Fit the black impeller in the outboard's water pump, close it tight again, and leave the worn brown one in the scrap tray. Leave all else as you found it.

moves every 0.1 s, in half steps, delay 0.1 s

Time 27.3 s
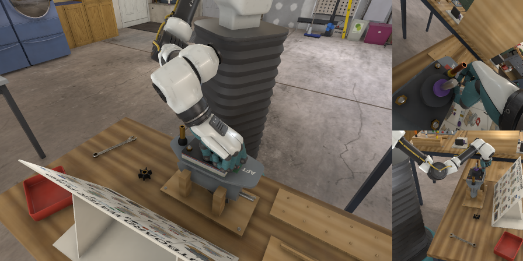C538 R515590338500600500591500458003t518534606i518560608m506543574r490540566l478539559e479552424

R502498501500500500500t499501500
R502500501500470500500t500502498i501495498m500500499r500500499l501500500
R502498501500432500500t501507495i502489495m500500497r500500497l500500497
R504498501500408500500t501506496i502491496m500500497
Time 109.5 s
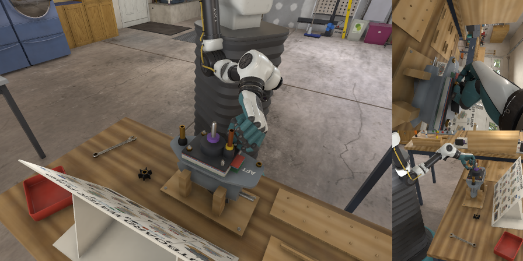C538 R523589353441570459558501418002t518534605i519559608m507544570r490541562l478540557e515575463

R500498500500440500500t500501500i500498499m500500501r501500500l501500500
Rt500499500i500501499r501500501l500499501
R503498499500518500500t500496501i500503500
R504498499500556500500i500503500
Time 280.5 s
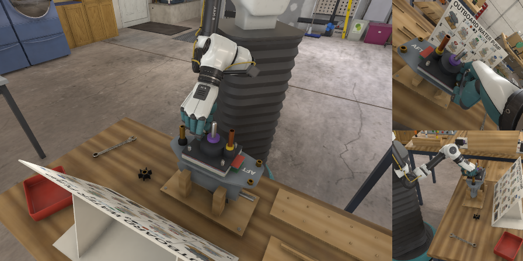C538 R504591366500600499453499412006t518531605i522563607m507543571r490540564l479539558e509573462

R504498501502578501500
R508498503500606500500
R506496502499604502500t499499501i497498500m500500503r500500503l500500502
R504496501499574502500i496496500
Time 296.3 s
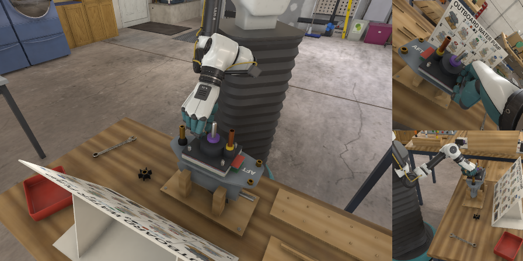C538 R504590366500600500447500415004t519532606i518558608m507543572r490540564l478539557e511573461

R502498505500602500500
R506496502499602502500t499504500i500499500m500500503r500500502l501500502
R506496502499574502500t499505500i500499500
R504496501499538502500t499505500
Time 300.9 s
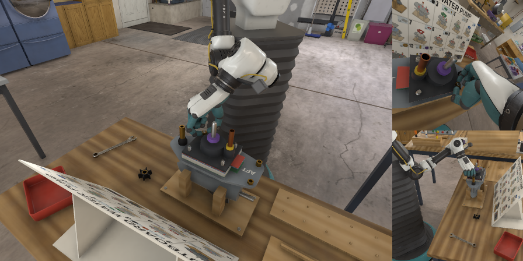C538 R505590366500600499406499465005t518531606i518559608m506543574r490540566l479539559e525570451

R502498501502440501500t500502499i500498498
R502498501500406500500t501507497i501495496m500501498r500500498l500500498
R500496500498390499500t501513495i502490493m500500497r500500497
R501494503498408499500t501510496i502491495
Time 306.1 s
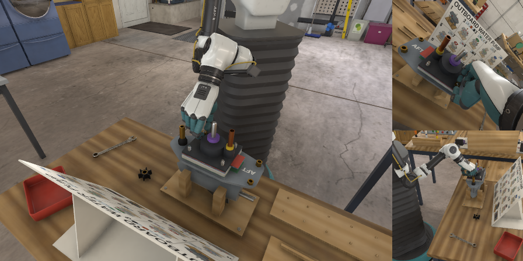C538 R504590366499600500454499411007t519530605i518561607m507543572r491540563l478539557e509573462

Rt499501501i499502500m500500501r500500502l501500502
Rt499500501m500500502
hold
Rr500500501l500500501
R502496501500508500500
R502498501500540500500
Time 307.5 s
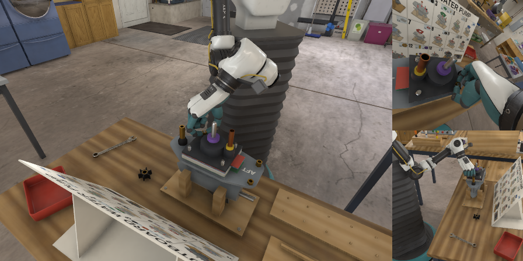C538 R505590367500600499406499465003t517533607i518558608m507543574r491540566l479539560e524570451

R502498501500422500500t501514492i502489492r500500497
R500496500498398499500t501513493i502490494m500500497r500500497l501501497
R500494500498396499500t501510496i502491496
R500494500500426500500t501503499i501497499m500500501r500500501l500500501
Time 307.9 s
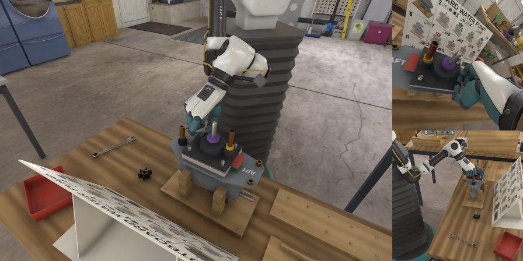C538 R505591366500600500427500431000t518535605i519557606m507543571r490540563l479540556e518573458

R502496501500470500500t500498500i500501500
R502496501500530500500t499496501i499503500
R503496503500578500500t499496500
R506496502498604499500i499502500
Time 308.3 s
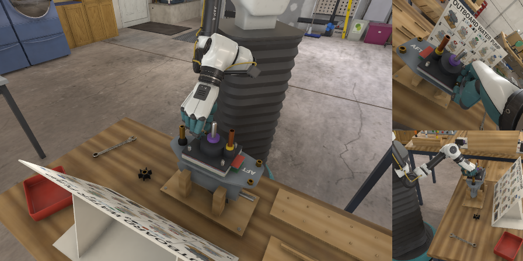C538 R504590366500600500442500419005t518531607i519559607m507543571r490540563l478540557e515573459

R506496502500604500500t500505500i500496501m499500503r500500503l500499502
R504496501499574502500t500505500
R502496501499538502500i500501500
R501498503t500502498i500497497r500501500
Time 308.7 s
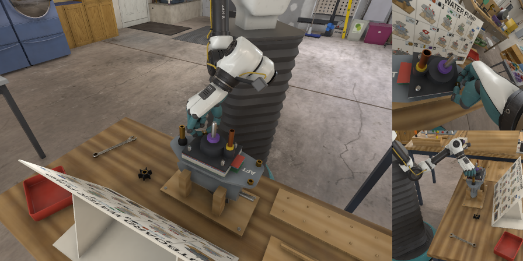C538 R505590366500600500408500461004t518532607i518559609m506543574r490540566l478539559e524571452

R501498504500492500500t501507496i502492495m500500497r500500498l501501498
R499498502500458500500t501512493i502487493r500500497
R499498502500422500500t501512494m500500497r500500497l501501497
R499496502500398500500t501513494i503487494m500500497r500500497
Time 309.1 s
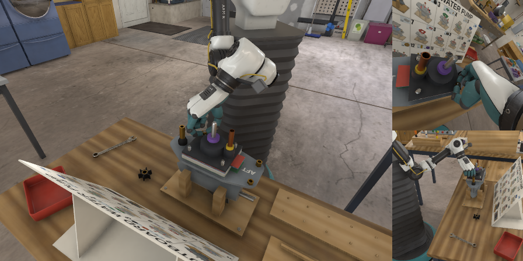C538 R505591366500600500410500457001t518534606i518557607m506543572r490540564l479539558e524571452

R499494504500396500500t501509496i502492496
R498494506500426500500t499502499i500498499m500500501r500500501l500500501
R498496506500470500500t499498500i500502500
R498496506500530500500t498496500i499504500
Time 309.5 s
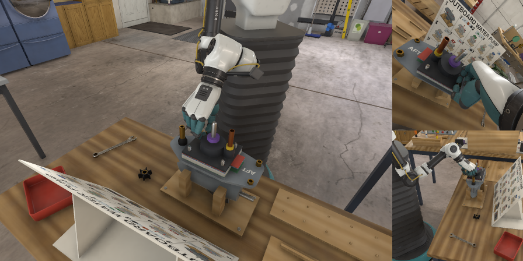C538 R505591366500600500452500412000t520534606i519556607m506543570r491540563l479540556e510573461

R499496504500576500500t498496501
R503496503497602501500
R506496502499602502500t499502499i500499500m500500503r500500502l500499502
R506496502499572502500t500509497i501494498m500500501r499500500l500500501
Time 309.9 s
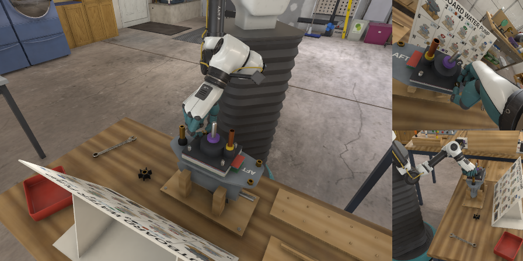C538 R504590367500600500417500444006t518530607i518560607m506543571r491540564l479540557e522571454

R502496501500536500500t501513494i502489495m500500498r500501498l500500498
Rt501513494i502489494r500500497
R501498503500494500500t501511495i502490494m500500497r500500497
R502498501500458500500t501512494i502489494m500500497r500500497l501501498
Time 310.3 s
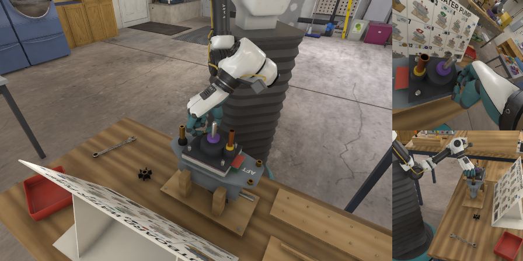C538 R505590367500600500406500465002t518534606i518558607m506543570r490541562l479540556e524570451

R500498500500422500500m500500497l501501498
R498498499500396500500t500509495i502490494m500500497r500500497l500501498
R500496500500396500500t500508496i502492495
R500496500500428500500t500502499i501497499m500500501r500500501l500500501
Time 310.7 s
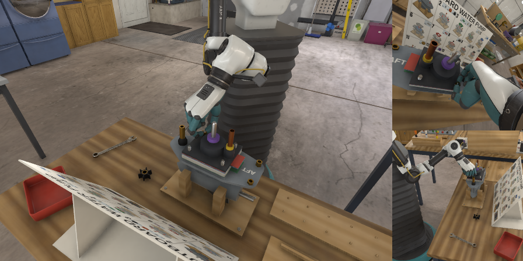C538 R504590367500600500434500425000t519535605i518558607m506543566r490540559l479541553e513573460

R502496501500472500500t500499501i500501500
R502498501500532500500t500497501i499503500
R504498501500576500500t500496501i499503500
R506498500500604500500
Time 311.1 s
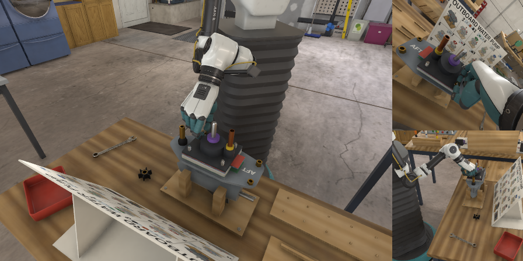C538 R504590367500600500447500415003t519533606i518560607m506543567r490540560l479541555e511573461

R506496500500604500500t498500500i500496501m500500507r500500506l500498505
R504496501499574502500
R501496503499538502500t499500500i501495500
Rt500501500i500499499
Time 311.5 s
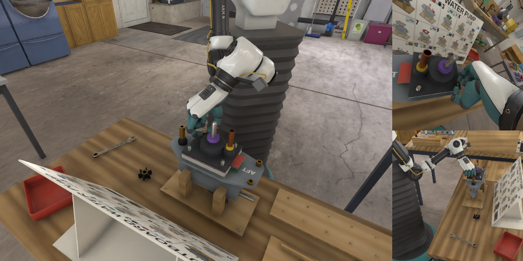C538 R505590366500600500407500464004t517531606i518558609m506543573r491540566l478539559e525570451

R501496504500492500500t501506498i501495497m500501499r500500499l501501499
R501498503500458500500t501511495i502492495m500500497r500500497l501500497
R500498500500422500500i502491495m500500497l501500497
R500498500500398500500t500505498i500495497m500500497r500500497l501500497
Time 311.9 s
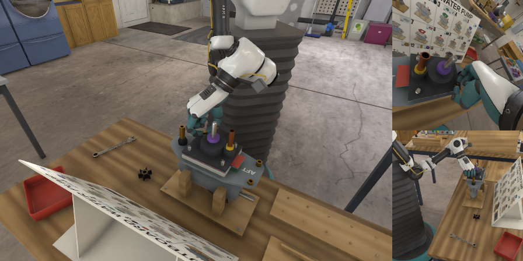C538 R505591367500600500413500451001t518534605i519557607m506543572r491540564l479539558e521572455

R500494500500396500500t500503499i500496498
R500494500498428499500t500501500i500499500m500500501r500500501l500500501
R502496501498466499500t500499499i500501500
Rt500497500i501503500
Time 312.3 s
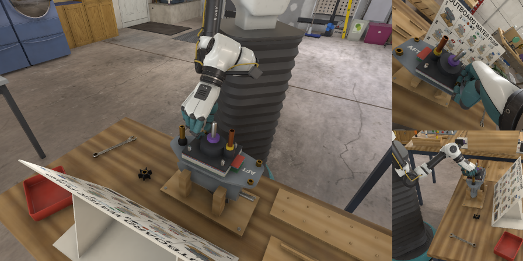C538 R504590366500600500452500412002t518534606i519558608m506543571r491540563l479539556e509573462

Rt500496500i501503499
R502496501500500500500t500497501
Rt499500500i499503500m500500501r500500501l500500501
Rm500500502l500500502
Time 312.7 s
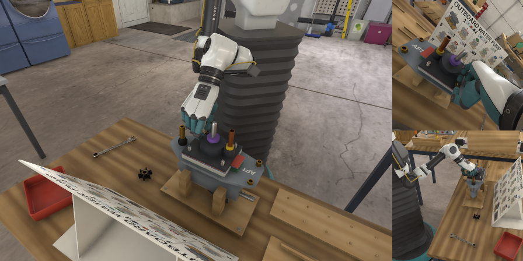C538 R504590366500600500453500412008t518530606i519561607m506543572r491540564l479539557e509573462

Rr499500502
hold
Ri499501500m500500501
hold
Rt500499500
hold
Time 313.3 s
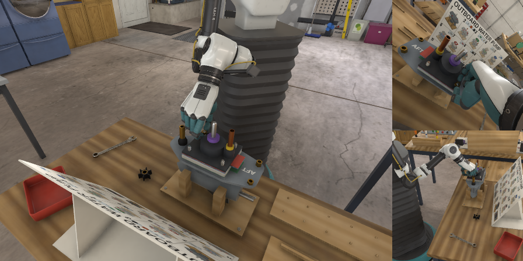C538 R504590366500600500453500412008t517530606i518564608m506543574r490540566l479539559e509573462

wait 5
R502500501
R503500503
R503500503
Rt500505500i500495500
hold
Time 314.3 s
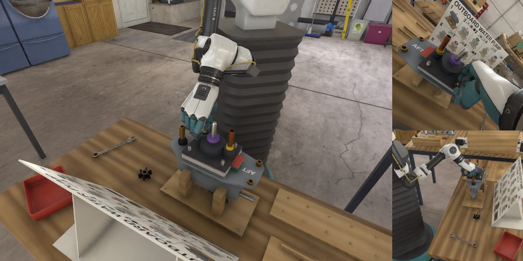C538 R504591367500600500453500412009t517530606i518564608m506543574r490540566l479539559e509573462

Ri500495500
Ri500495500
Rt500499499i500498499
Rt501503498i501495497m500500497r500500498l500500498
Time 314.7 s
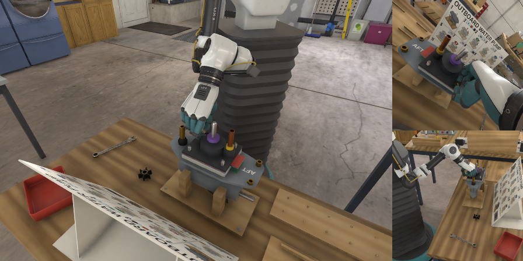C538 R504591367500600500453500412002t517534606i518559608m506543574r490540566l479539559e509573462

Rt502507496i502492495r500500497
Rt501508496m500500497l501500497
Rt501509496i502491496m500500497r500500497
R502496501500490500500m500500497r500500497l501501497
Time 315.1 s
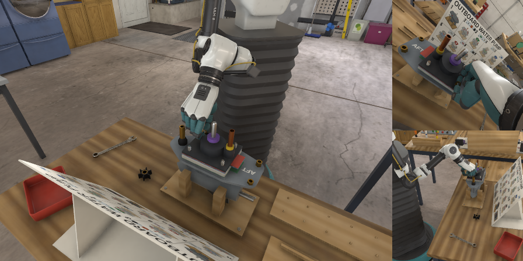C538 R504591367500600500453500412000t518535605i519558607m506543571r490540563l479539557e509573462

R502496501500482500500t501508497m500500497
R502496501500484500500i500490495m500500497r500501497l500500498
R502494501m500500497l500500498
hold
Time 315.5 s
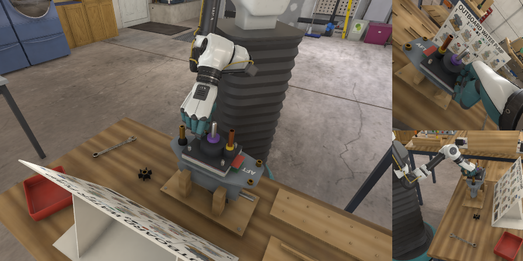C538 R504591366500600500461500408000t518535605i518558608m507543567r490540559l479540554e506573463

R502492501m500500497r500501498l500501498
hold
R502494501
Rm500502499r500501499l500501499
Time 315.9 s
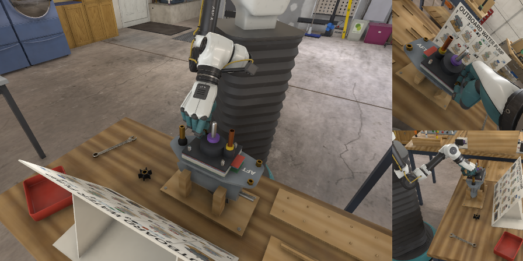C538 R504590366500600500461500408000t518535605i518557608m507544563r490542557l478541552e506573462

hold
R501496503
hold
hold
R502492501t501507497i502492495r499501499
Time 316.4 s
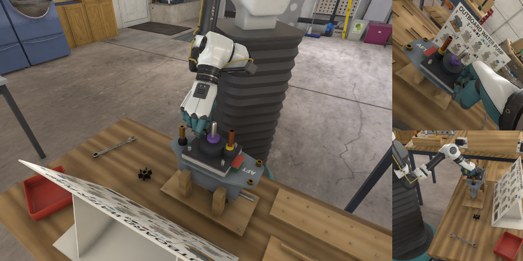C538 R504590367500600500461500408001t518535605i518557608m507545563r490542557l478541551e506573463

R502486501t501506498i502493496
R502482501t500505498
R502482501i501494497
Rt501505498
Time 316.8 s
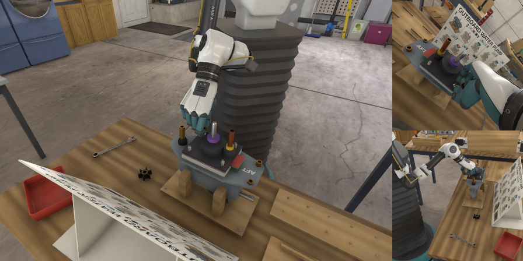C538 R504587367500600500461500408002t517534606i519557608m507545563r489543556l478542551e506573462

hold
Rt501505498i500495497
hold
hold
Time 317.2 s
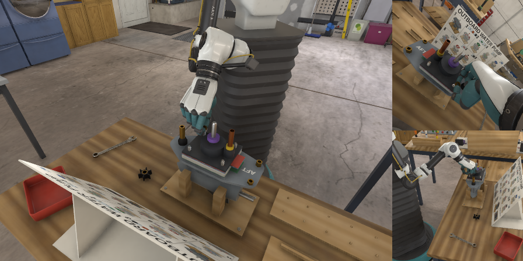C538 R504587366500600500461500408002t518534606i519557607m507545563r489543556l478542551e506573461

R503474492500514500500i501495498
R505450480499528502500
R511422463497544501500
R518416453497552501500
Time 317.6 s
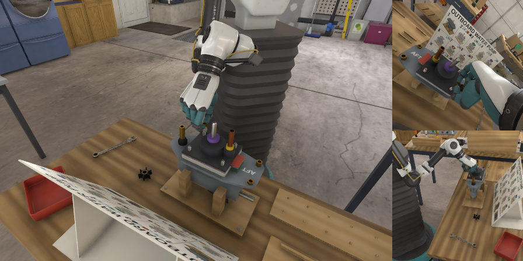C538 R504580363500600499447499415002t518534606i519558608m507545563r489543556l478542551e512571454

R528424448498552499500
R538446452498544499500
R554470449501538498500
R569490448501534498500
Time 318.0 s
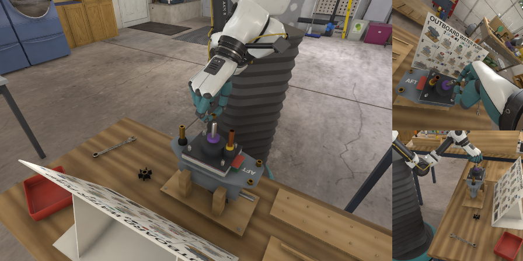C538 R511569353500600498424499435002t518534606i519558608m507545563r489543556l478542551e527563438

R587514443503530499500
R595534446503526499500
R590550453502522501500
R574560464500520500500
